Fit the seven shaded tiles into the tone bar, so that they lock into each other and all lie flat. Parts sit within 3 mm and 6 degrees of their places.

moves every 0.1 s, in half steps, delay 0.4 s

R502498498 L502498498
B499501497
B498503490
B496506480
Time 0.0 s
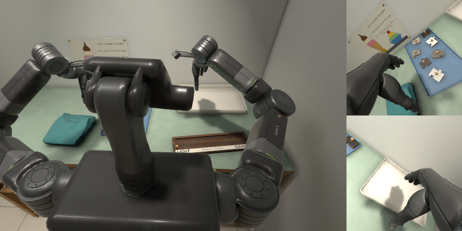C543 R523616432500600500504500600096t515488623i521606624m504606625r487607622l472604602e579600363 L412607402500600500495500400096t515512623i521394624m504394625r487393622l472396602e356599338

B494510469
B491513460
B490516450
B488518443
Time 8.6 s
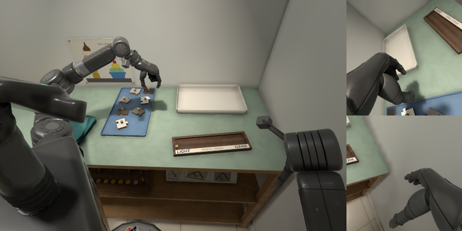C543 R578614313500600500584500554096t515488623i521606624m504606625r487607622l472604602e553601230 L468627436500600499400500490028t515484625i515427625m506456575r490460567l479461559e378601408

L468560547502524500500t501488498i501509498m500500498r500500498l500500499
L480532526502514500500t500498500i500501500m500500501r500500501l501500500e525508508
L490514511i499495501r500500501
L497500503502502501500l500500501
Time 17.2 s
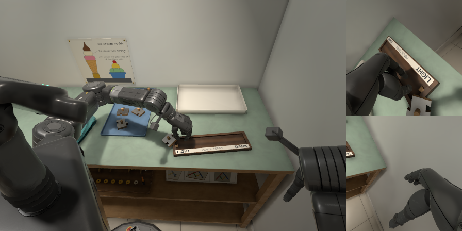C543 R579613305500600500584500554096t515488623i521606624m504606625r487607622l472604602e552601222 L505655379500600507402498518011t515472625i515436627m506457573r490460564l479461558e411617413

L445500518493484471500
L447502517495486472500
L450504515496486474500
L461506510497490480500
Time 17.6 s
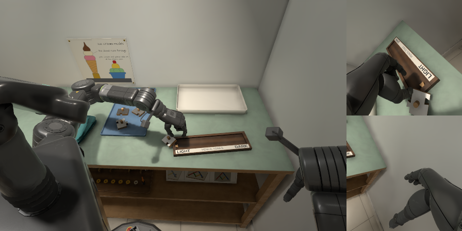C543 R579613305500600500584500554096t515488623i521606624m504606625r487607622l472604602e552601222 L499652381511599505401511511020t515477624i515429626m506456574r490460566l479461560e397614412

L471510507498492484500
L480510503500496490500
L488508501
L496504499500498498500
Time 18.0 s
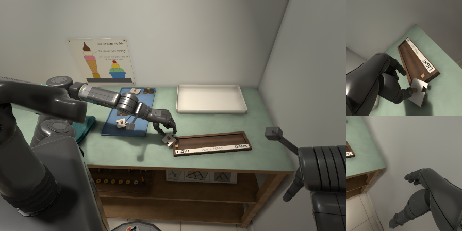C543 R579613305500600500584500554096t515488623i521606624m504606625r487607622l472604602e552601222 L489652385529596503404529501020t515478624i515429626m506456574r490460566l479461560e377606407

hold
hold
hold
L504510499t500495500i500506500
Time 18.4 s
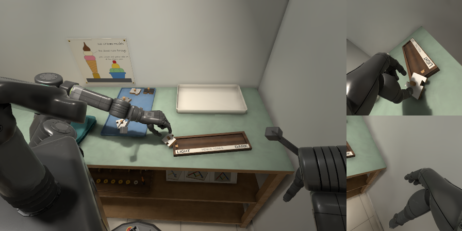C543 R579613305500600500584500554096t515488623i521606624m504606625r487607622l472604602e552601222 L485654386536593503407536497020t515478624i515429626m506456574r490460566l479461560e371601404

L508520500
L512530499t500495500i500506499
L512528499t500496500i500506500
L510522498t500496500i500505500
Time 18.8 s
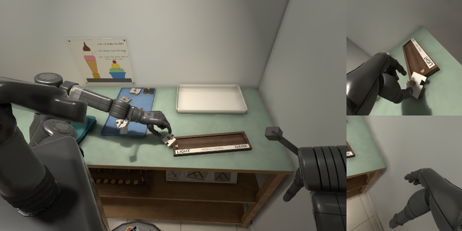C543 R579613305500600500584500554096t515488623i521606624m504606625r487607622l472604602e552601222 L485654386537593503407537496019t515477624i515430626m506456574r490460566l479461560e371601404

L506514499t500496500i500505500
Lt500496500i501506500
L500500500t500496500i501506500
Lt500496500i501506500
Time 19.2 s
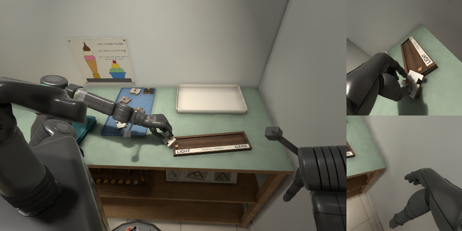C543 R579613305500600500584500554096t515488623i521606624m504606625r487607622l472604602e552601222 L487660386537593503407537496009t515471624i516438626m506457574r490460566l479461560e374605405

Lt500498499i500504498
Lt500494498i501507497m500500497r500500498l500499498
Lt501493498r500500497l501500497
Lt501492498i501507498m500500497l501500497
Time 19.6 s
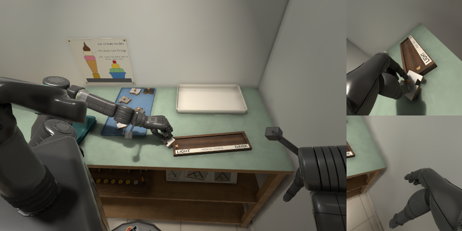C543 R579613305500600500584500554096t515488623i521606624m504606625r487607622l472604602e552601222 L488661386537593503407537496003t515468625i516443626m506457574r490460566l479461560e375606406

Lm500500497r500500497l501500497
L500492498m500500497r499500497
L500488498
L500480498m500500497r500499498l500499498
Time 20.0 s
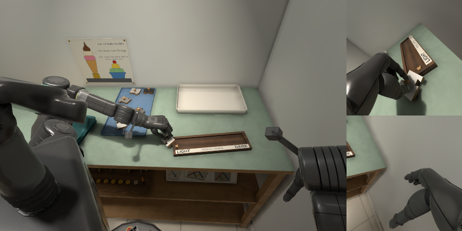C543 R579613305500600500584500554096t515488623i521606624m504606625r487607622l472604602e552601222 L488661386537593503407537496002t515467624i516444625m506456572r491460563l479461557e375606406

L498478499
L498482499
Lm500499498r499499499l500499499
L500496498
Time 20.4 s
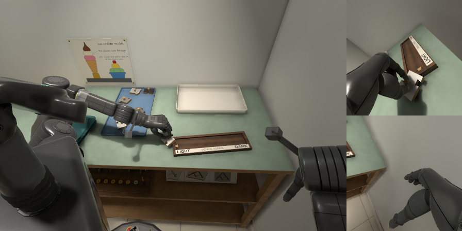C543 R579613305500600500584500554096t515488623i521606624m504606625r487607622l472604602e552601222 L488660386537593503407537496002t515467624i516444626m506456569r490460560l479461555e375606406

hold
hold
L500492498
L501488498500502502500
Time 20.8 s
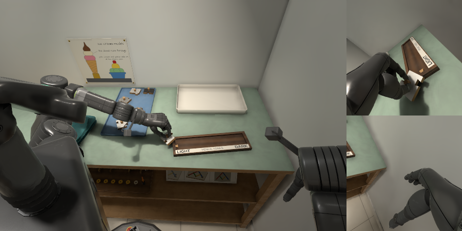C543 R579613305500600500584500554096t515488623i521606624m504606625r487607622l472604602e552601222 L488657386537593503407537496003t515467624i516444626m506455565r490459559l479459553e374605406

L510480498501508506500
L519476495503516512500
L534478489505528519500
L547484482505540528500
L554492478508548533500
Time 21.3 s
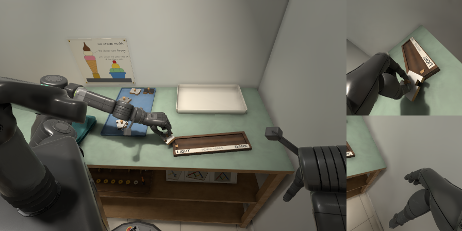C543 R579613305500600500584500554096t515488623i521606624m504606625r487607622l472604602e552601222 L488656386536593503407536497003t515467624i516444626m506455565r490458559l478459553e374605406

L556494476510552532500e622530527
L550500477513548528500
L541502482512538522500
L525510485510526514500
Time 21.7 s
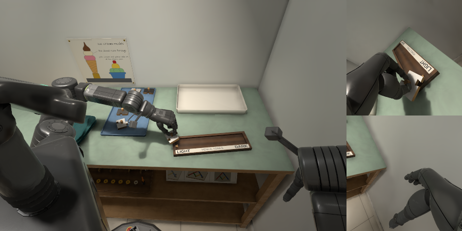C543 R579613305500600500584500554096t515488623i521606624m504606625r487607622l472604602e552601222 L495653384523597500404522517003t515467624i516444626m506455565r490458559l478459553e383610409

L514516490506516509500
L505520497
L502518500502502501500
L500512500
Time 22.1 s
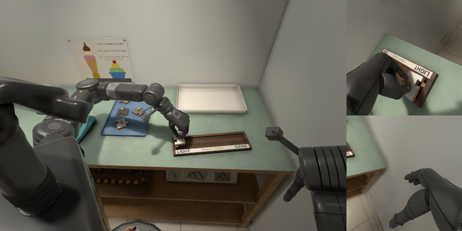C543 R579613305500600500584500554096t515488623i521606624m504606625r487607622l472604602e552601222 L503654380505600504411503546003t515467624i516444626m506455565r490458559l478459553e405615413

L500506498
hold
hold
hold
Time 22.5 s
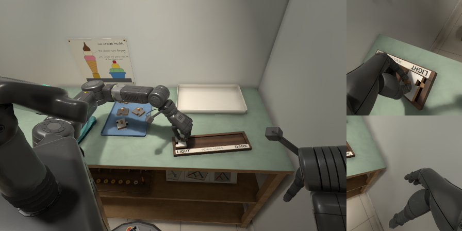C543 R579613305500600500584500554096t515488623i521606624m504606625r487607622l472604602e552601222 L505658380503600506413499550003t515467624i516444626m506455565r490458559l478459553e410616413

L498500499
L498502500498498500500
L498504500
L498504500
L498504499
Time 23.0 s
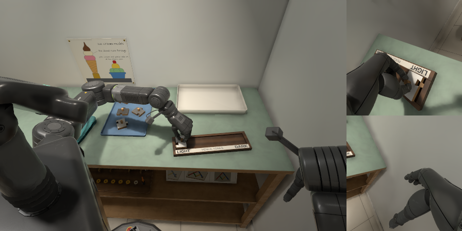C543 R579613305500600500584500554096t515488623i521606624m504606625r487607622l472604602e552601222 L505658380503600506413499550003t515467624i516444626m506455565r490458559l478459553e410617413

hold
L500500498
L500500498
L500504498498500500500
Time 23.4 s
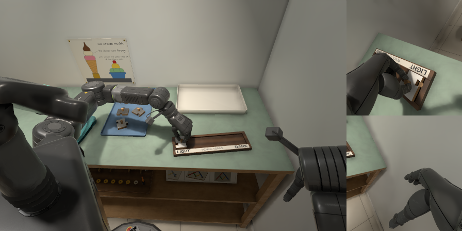C543 R579613305500600500584500554096t515488623i521606624m504606625r487607622l472604602e552601222 L505659380502600505413499549003t515467624i516444626m506455565r490458559l478459553e410617413

L498504500494500500500
L499506502492500500500
L497508505491500498500
hold
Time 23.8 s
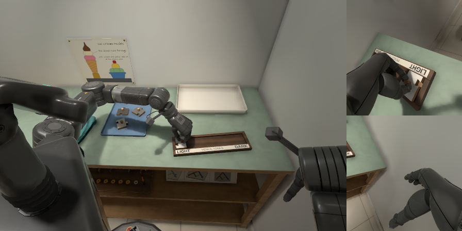C543 R579613305500600500584500554096t515488623i521606624m504606625r487607622l472604602e552601222 L505660380502600505413499549003t515467624i516444626m506455565r490458559l478459553e409617413

hold
hold
Lt501494499i501505499
Lt500498500i500502500
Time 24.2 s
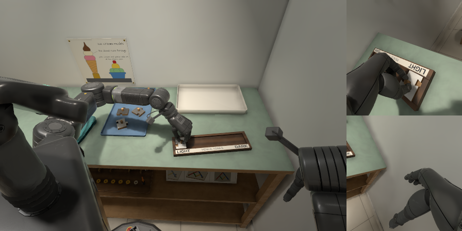C543 R579613305500600500584500554096t515488623i521606624m504606625r487607622l472604602e552601222 L505662380503600500413502549003t515467624i516444626m506455565r490458559l478459553e409618413

L500498498t500501500i500499500
L500498498t500501500
Lt500502499i500498499
Lt500502500i499497500
Lt500506500i499492500m500500502r500500501l500500501
Lt500510500i499487500r500500503l500500502
Lt500508500m500502505r500500504l500500503
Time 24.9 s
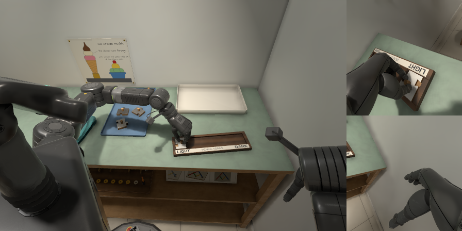C543 R579613305500600500584500554096t515488623i521606624m504606625r487607622l472604602e552601222 L505662380503600499413503549005t515469625i516443626m507455565r490458559l478459553e408619412

Lt500503500l501502504
Lm500500502r500500502
Lm500500502r500500502l501501503
Lm500500502r500500502
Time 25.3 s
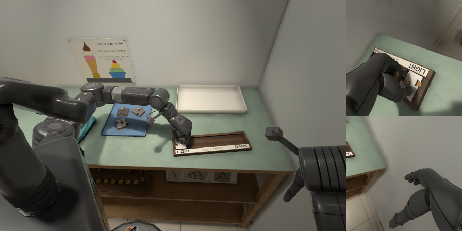C543 R579613305500600500584500554096t515488623i521606624m504606625r487607622l472604602e552601222 L505662380503600499413503549018t515476624i515433626m507455567r490459561l478459555e408619412

L498496499
L498494499m500500502r500501501
L498484499m500500502r500501501
L498474500
L494462501
L483456506
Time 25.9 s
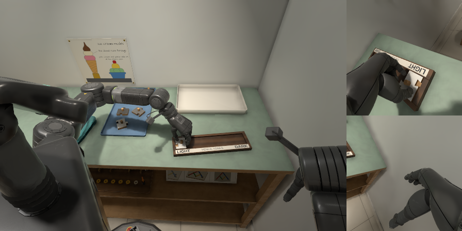C543 R579613305500600500584500554096t515488623i521606624m504606625r487607622l472604602e552601222 L505662380503600499413503549020t515478624i515429626m507457572r490459565l479461559e408618412

L455460517500498502500
L426468533500496502500
L396480545500494502500
L377486553498492500500
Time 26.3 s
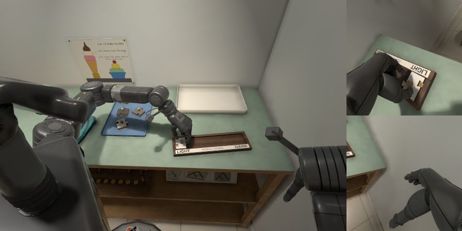C543 R579613305500600500584500554096t515488623i521606624m504606625r487607622l472604602e552601222 L504658381503600499413503549020t515478624i515429626m507457573r490460566l479461559e408617413

L368490556499492502500
L364492559500492502500
L366496558500492502500
L366500558500492502500
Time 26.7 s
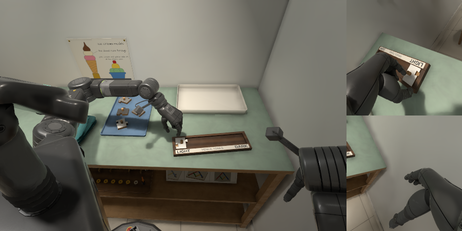C543 R579613305500600500584500554096t515488623i521606624m504606625r487607622l472604602e552601222 L492652386502600500412502547020t515478624i515429626m507457574r490460566l479461559e394611412

L366504558500492502500e409434424
L370510557500492502500
L381516552500492502500
L396522545500494502500
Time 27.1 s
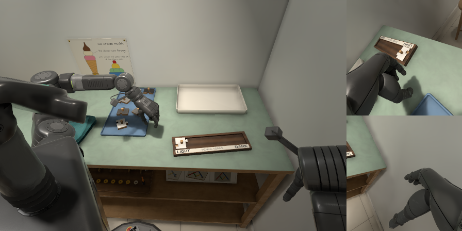C543 R579613305500600500584500554096t515488623i521606624m504606625r487607622l472604602e552601222 L466650398502600500409502542020t515478624i515429626m507457574r490460566l479461559e368597402

L420520534500496502500
L442518525500496502500
L468510514
L485504506
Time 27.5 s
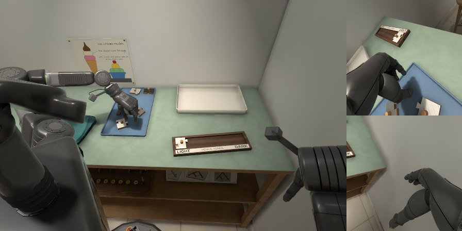C543 R579613305500600500584500554096t515488623i521606624m504606625r487607622l472604602e552601222 L440652409501600500407501537020t515478624i515429626m507457574r490460566l479461559e352586388

L496500501
hold
hold
hold
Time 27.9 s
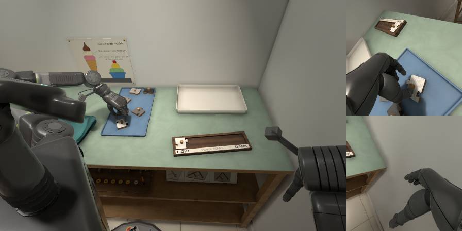C543 R579613305500600500584500554096t515488623i521606624m504606625r487607622l472604602e552601222 L428656415501600500406501534020t515478624i515429626m507457574r490460566l479461559e348584382

hold
hold
L503498497
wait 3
L500508502t500497500i500504500
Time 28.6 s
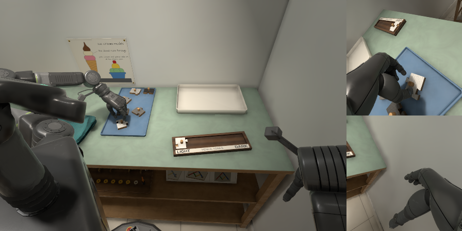C543 R579613305500600500584500554096t515488623i521606624m504606625r487607622l472604602e552600222 L427656415500600500406500534020t515478624i515429626m507457574r490460566l479461559e348584382

L499518504t500495500i500506500
L499526504t500495500i500506500
L499526504t500495500i500506500
L500518502t500496500i500506500
L500512500t500496500i501506500
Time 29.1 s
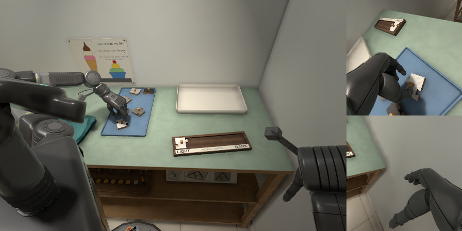C543 R579613305500600500584500554096t515488623i521606624m504606625r487607622l472604602e552600222 L427657415500600500406500534019t515477624i515429626m507457574r490460566l479461559e348584383

L501504498t500496500i501507500
Lt500495500i501507500
Lt500495500i501507500
Lt500497499i500504498
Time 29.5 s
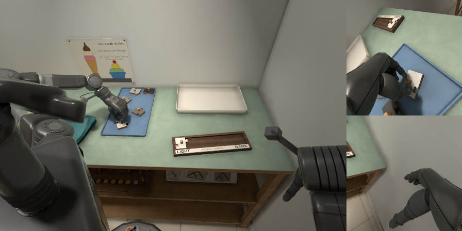C543 R579613305500600500584500554096t515488623i521606624m504606625r487607622l472604602e552601222 L427662416500600500406500534009t515471624i515437626m507457574r490460566l479461559e349585384

Lt501493498i501508497m500499498r500500498l500500498
Lm500500497r500500497
Lt501491498i502509498m500500497r500500497l501500497
Lm500500497r500500497
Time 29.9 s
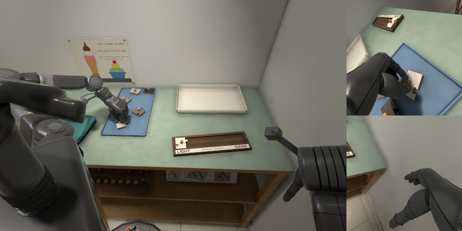C543 R579613305500600500584500554096t515488623i521606624m504606625r487607622l472604602e552600222 L427663416500600500406500534003t515468625i516443627m507457574r490460566l479461559e349585385

L500492498i501509497m500500497r500500497l501500498
L500488498m500500497r500500497l500500498
L502480500
L501476498m500499498r500499498l500499498
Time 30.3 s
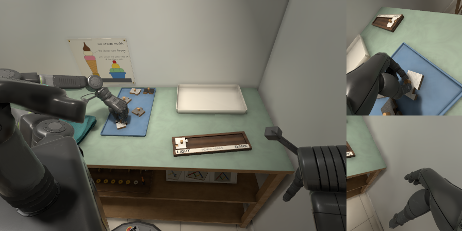C543 R579613305500600500584500554096t515488623i521606624m504606625r487607622l472604602e552601222 L427663416500600500406500534002t515467625i516444626m507457571r490460563l479460557e349585385

hold
L500492498
hold
hold
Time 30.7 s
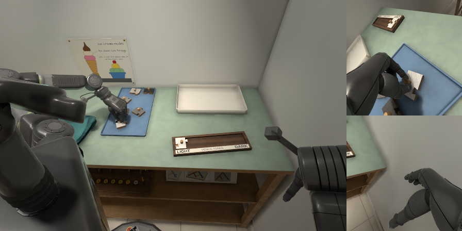C543 R579613305500600500584500554096t515488623i521606624m504606625r487607622l472604602e552601222 L427661416500600500406500534002t515467625i516444626m507457567r490460560l479460555e349585384

L501486498
L505474497
L522458490500502500500
L543452481500504502500
L577456468500508502500
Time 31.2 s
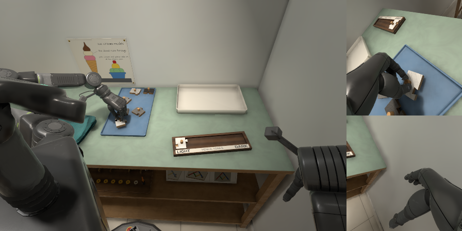C543 R579613305500600500584500554096t515488623i521606624m504606625r487607622l472604602e552601222 L427659416500600500406500534003t515467625i516444626m507456566r490459559l479459553e348585383

L603466458502510501500
L626478450502512500500
L633486448502512500500
L637490445502512500500
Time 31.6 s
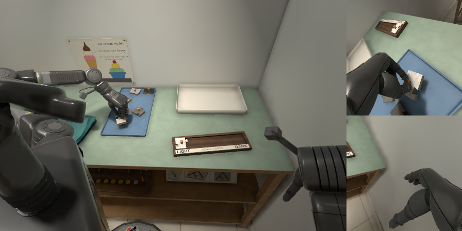C543 R579612305500600500584500554096t515488623i521606624m504606625r487607622l472604602e552600222 L431653414500600500406500535003t515467625i516444626m507456566r490459559l479459553e349584384

L637492445502512501500
L636496443502512501500
L636498443502512500500e640574556
L634502444504512499500
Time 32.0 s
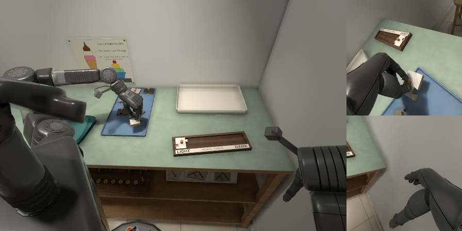C543 R579613305500600500584500554096t515488623i521606624m504606625r487607622l472604602e552600222 L453648406499600501409499542003t515467625i516444626m507456566r490459559l479459553e360591396

L632504444504512499500
L627508446504512499500
L615510451502510500500
L595516460502508500500
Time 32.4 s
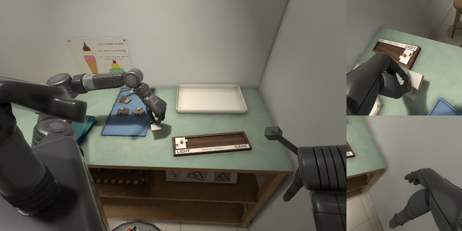C543 R579613305500600500584500554096t515488623i521606624m504606625r487607622l472604602e552600222 L479648396498600503413497550003t515467625i516444626m507456566r490459559l479459553e384607410

L574522467502506500500
L549524480501506498500
L528524487501504498500
L511522495
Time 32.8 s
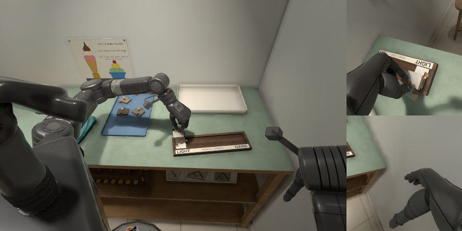C543 R579613305500600500584500554096t515488623i521606624m504606625r487607622l472604602e552600222 L504649386498600505417496556003t515467625i516444626m507456566r490459559l479459553e413616413

L503518495
L500512500
hold
L498500500
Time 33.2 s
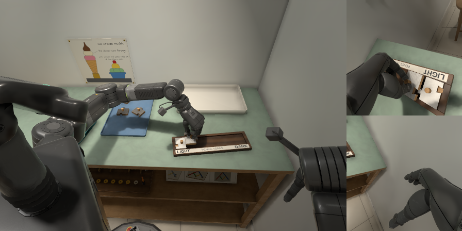C543 R579613305500600500584500554096t515488623i521606624m504606625r487607622l472604602e552600222 L516654381498600506420495559003t515467625i516444626m507456566r490459559l479459553e425619411

L498498499
hold
hold
hold
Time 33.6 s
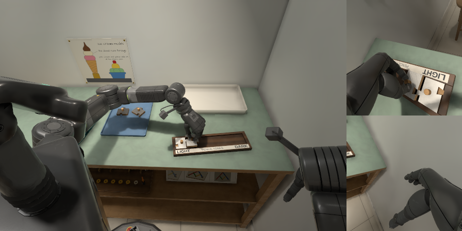C543 R579613305500600500584500554096t515488623i521606624m504606625r487607622l472604602e552600222 L517657381499600506420496559003t515467625i516444626m507456566r490459559l479459553e425621411

hold
L496498499
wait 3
L498500500
L500502500
L500506500
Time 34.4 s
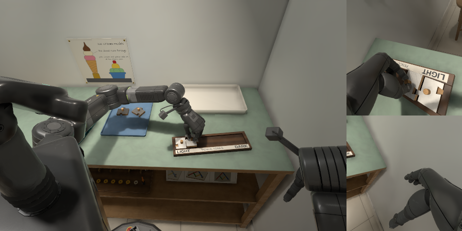C543 R579613305500600500584500554096t515488623i521606624m504606625r487607622l472604602e552600222 L516657381499600506420496559003t515467625i516444626m507456566r490459559l479459553e425621411

L498506500
L496506501e499496502
L496504501
L498502499
L499500496
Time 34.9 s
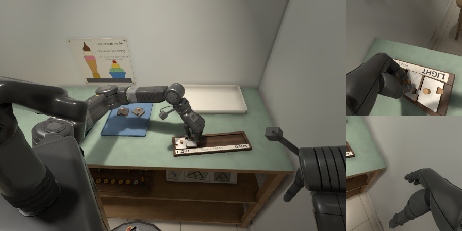C543 R579613305500600500584500554096t515488623i521606624m504606625r487607622l472604602e552600222 L516658381499600506420496559003t515467625i516444626m507456566r490459559l479459553e425621411

L500502498498500500500
L498506500494500500500
L499508504492498500500
L499508504491498498500
